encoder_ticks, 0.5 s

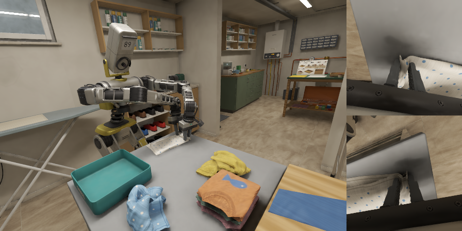R joints 90 -18 -111 73 87 -75 111, 384 138 15, 16 -9 -98, 32 95 -4, 19. L joints 83 22 -99 78 93 -84 -145, 466 99 15, -17 3 -99, -34 -94 3, 19. Torso joints 341. Base. Camera 926 -660 460, -56 77 -31, 82 56 -7
3070,1848,785,2875,3038,1191,3307,19,2987,2299,924,2932,3103,1089,400,19,341,0,0,2048

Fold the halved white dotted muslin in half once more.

3071,1866,783,2902,3034,1195,3316,5,2983,2287,924,2926,3104,1089,407,6,340,0,0,2048
